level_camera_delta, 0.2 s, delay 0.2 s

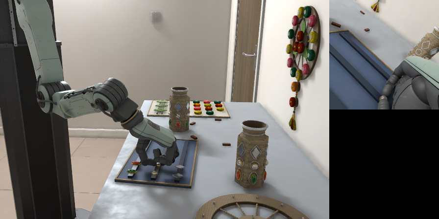R -15 417 814, 1 100 7, 100 -1 8, 1, tips 22 41 129, 24 70 131, 8 53 85, -14 48 75. Camera 431, 0 29 96, 100 -1 0

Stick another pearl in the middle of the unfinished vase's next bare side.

R500499500500500506499t501505497i501494496m500500493r500501495
